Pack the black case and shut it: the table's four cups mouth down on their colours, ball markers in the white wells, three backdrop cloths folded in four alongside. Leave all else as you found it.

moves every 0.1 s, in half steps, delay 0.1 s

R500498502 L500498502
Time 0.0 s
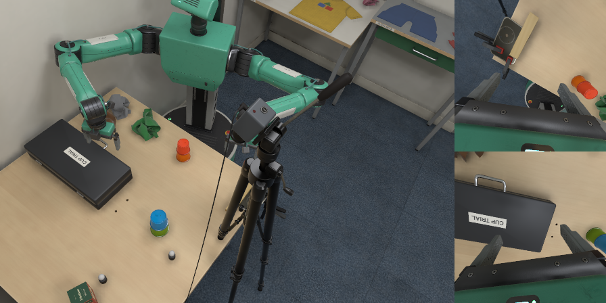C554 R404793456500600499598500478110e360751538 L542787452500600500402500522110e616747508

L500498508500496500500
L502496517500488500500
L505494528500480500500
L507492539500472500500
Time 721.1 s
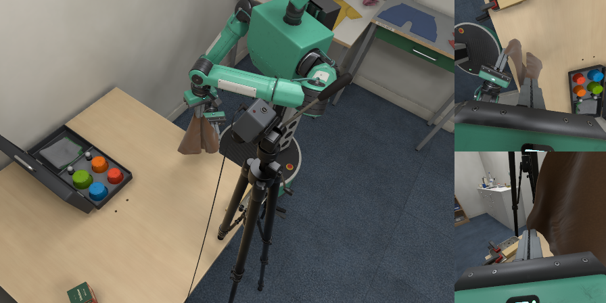C554 R518797477522517404403495477002e502825616 L497753469500600499412500452002e586694445

R493488535521510499500 L480506489500516500500
R493488535523510500500 L482508489500516502500e480508505
R494486533522510501500 L484508492500516502500
R494486532520510501500 L483508494500514500500
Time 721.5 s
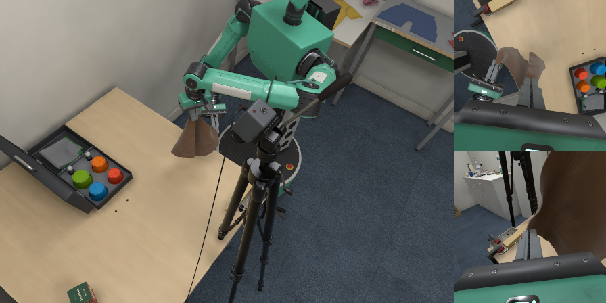C554 R517795484515532406401498483002e503826615 L492755466500600500407500463002e583696446

R495486530521510499500 L481510493500514500500
R494488525521512499500 L481512493500516500500
R495490521521512499500 L483510496500516502500
R495492519521512499500 L486510499500516502500
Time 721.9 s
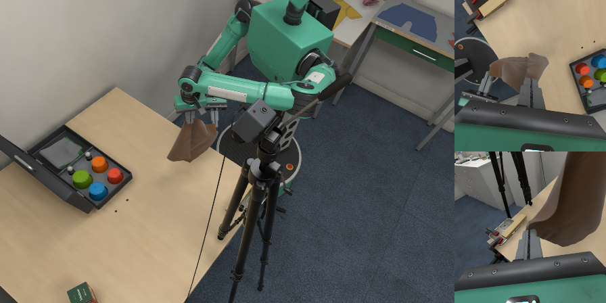C554 R515793490508545411400501491002e501824611 L488758464500600500404500473002e580698446

R495492519521514497500 L487508501500516500500
R493490519521514499500 L489510501498516500500
R493490519519512499500 L489510501498516500500
R493492521519512499500 L489510501500516500500
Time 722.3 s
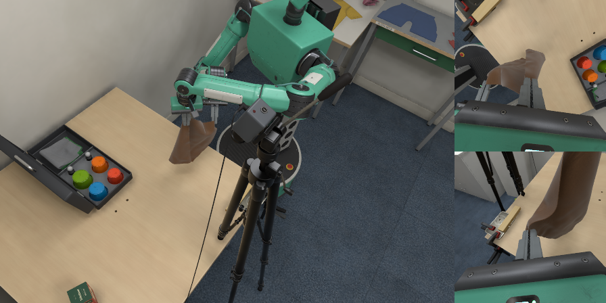C554 R514791494501558418400503500002e499822605 L485760464500600499401500484002e577701447

R495492519521514497500 L489510503500516500500
R495488519521514499500e473472468 L489510503500516500500
R495488519521512499500e457460475 L489510503500516500500
R493490521519512499500e447452481 L489512503500516500500
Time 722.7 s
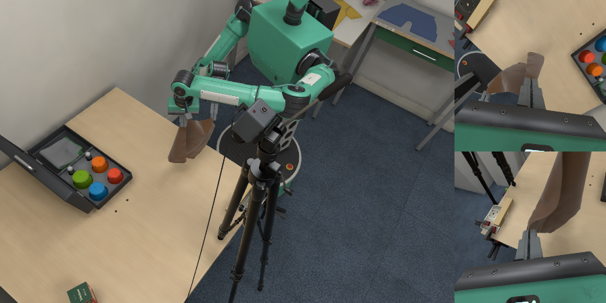C554 R512790497495569428401503510002e494816599 L483762464500600500400500496002e574703447

R493490521519512497500e448450479 L488512505500516502500
R493490521521512497500e450448477 L488512505500516502500
R493490519521512499500e454448478 L490510506500516500500
R493490519521514499500e455446481 L490510506500518500500
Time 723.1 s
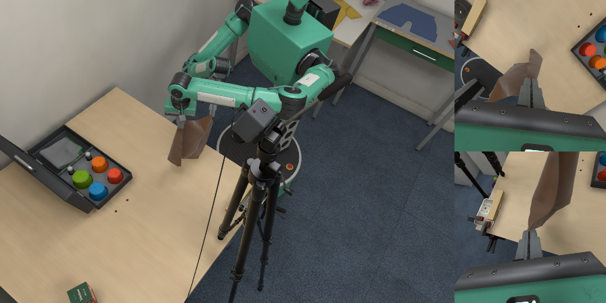C554 R511788501490579439402503519002e483806595 L480765465500600500400500507002e572705448

R493490521519514499500e459446482 L488510505500516500500
R493488521519512497500e461446484 L489510503500516500500
R493490521519512497500e465446485 L490512506500516500500
R491490520520512495500e468448488 L490512508500516500500
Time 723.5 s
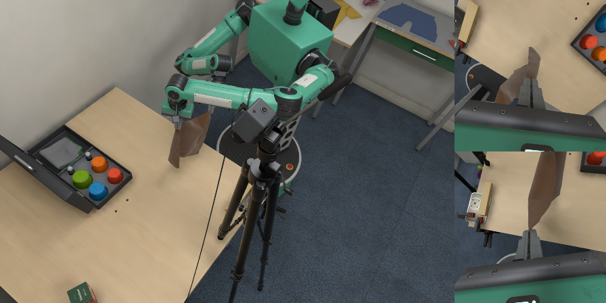C554 R509786505486587452404501529002e475794592 L477768465500600500402500519002e569707449

R491490520520512495500e469450492 L490514508500516500500
R489490520518512492500e470452497 L490514508498516501500
R489490520519512490500e471452499 L489514510498516501500
R491492520519512490500e473454501 L489514512500516500500
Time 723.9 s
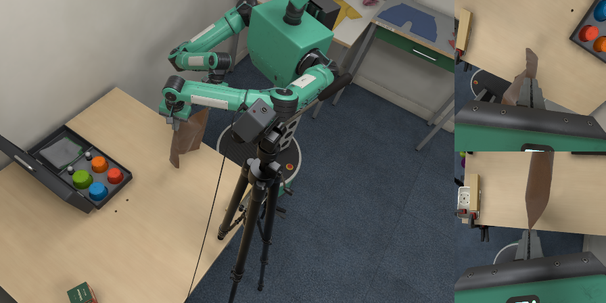C554 R507785509487593466407501537002e469784590 L475771466500600499405500530002e566709450

R489490520518512492500e475452502 L487516511500518500500
R487492519518512492500e476454504 L487516511500518500500
R487490519519512490500e476454506 L487514511500516500500
R489490520519512490500e478454505 L489514512500516500500
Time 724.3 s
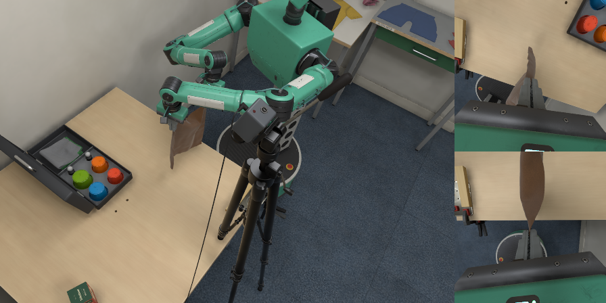C554 R504783513491597480411501545002e464774591 L472775468500600500409500542002e563712452

R489492520519512490500e477454511 L489516512500516500500
R489490520517512490500e482454508 L489514512500516502500
R487490519516512492500e481454512 L489514512500516502500
R490492516514510493500e485462509 L491510510500514500500
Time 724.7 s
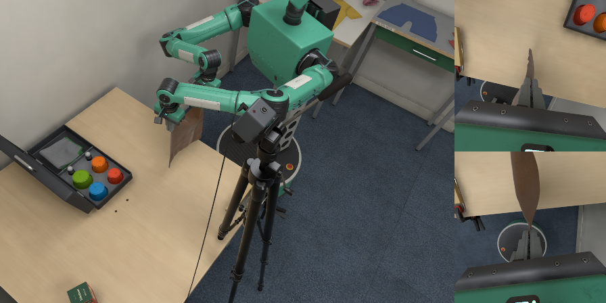C554 R501781517497600493415501553002e460765593 L469778471500600499415500552002e560714453

R495494513512508495500e491472504 L494508509500510500500
L499504506
R500496502502502499500 L501500502500502500500
R502498500
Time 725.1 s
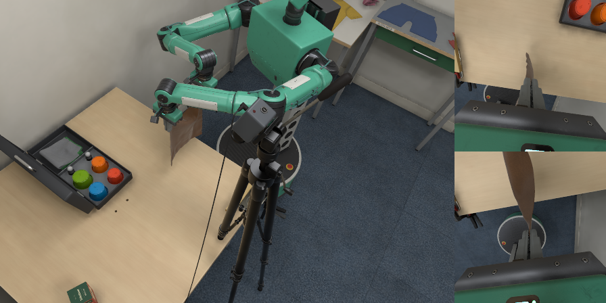C554 R500781519500600500418500557002e458761593 L467780472500600500418500557002e559715454

hold
hold
hold
hold
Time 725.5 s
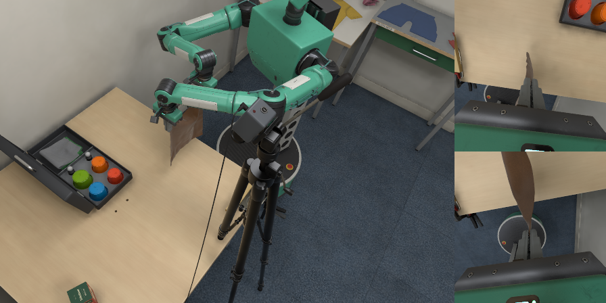C554 R500781518500600500418500557002e459761593 L467780472500600500418500557002e559715454

hold
hold
hold
hold
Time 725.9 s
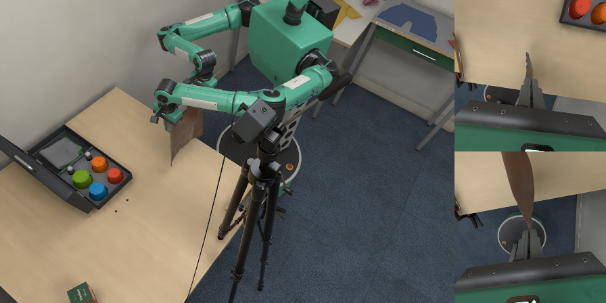C554 R500781518500600500418500557002e459761593 L467780472500600500418500557002e559715454

hold
hold
R501498502
R503498505e497492503
R505498505e494484507
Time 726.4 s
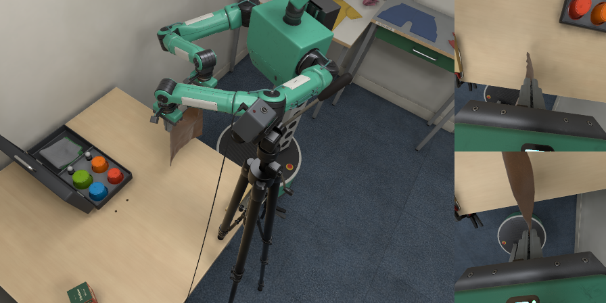C554 R500781519500600500418500557002e458761594 L467780472500600500418500557002e559715454

R504498507e494480507
R504498507e494480507
R504498507e494482507
R507498506e495480505
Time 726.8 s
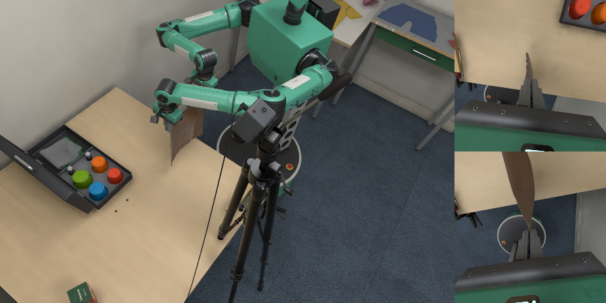C554 R500781520500600500418500557002e457756595 L467780472500600500418500557002e559715454

R506500508e494480509
R506498508e494478509
R504498507e494480509
R506498508e494480509
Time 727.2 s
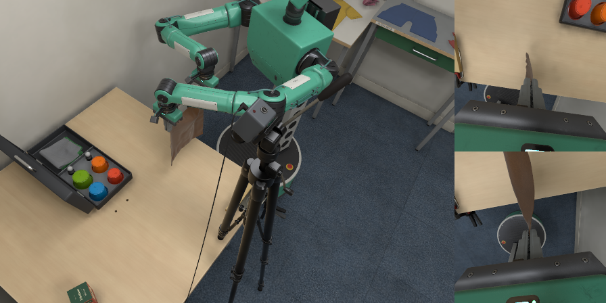C554 R501781521500600500418500557002e455752597 L467780472500600500418500557002e559715454

R506498508e494478509
R505498505e497482505
R504498507e496482507
R506498508e496480507
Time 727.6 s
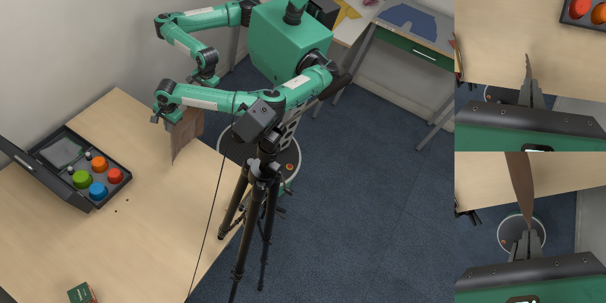C554 R502781522500600500418500557002e454747599 L467780472500600500418500557002e559715454

R506500508e496480507
R507498506e497478505
R506498508e496480507
R504498507e499482504
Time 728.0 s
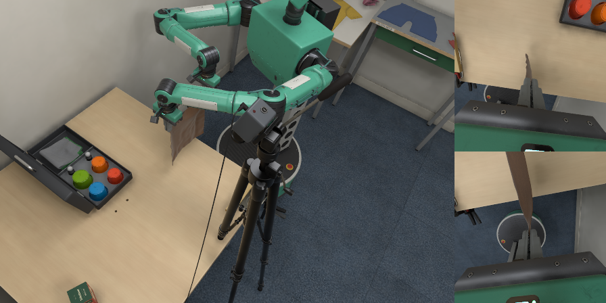C554 R503781524500600500418500557002e454743600 L467780472500600500418500557002e559715454

R503498505e499490504
hold
hold
hold
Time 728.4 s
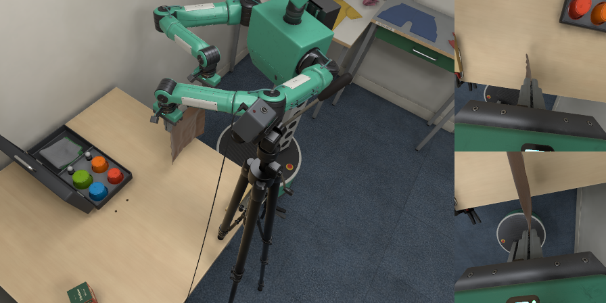C554 R503781524500600500418500557002e453741601 L467780472500600500418500557002e559715454

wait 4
L502498500
L500498498
hold
L500498498
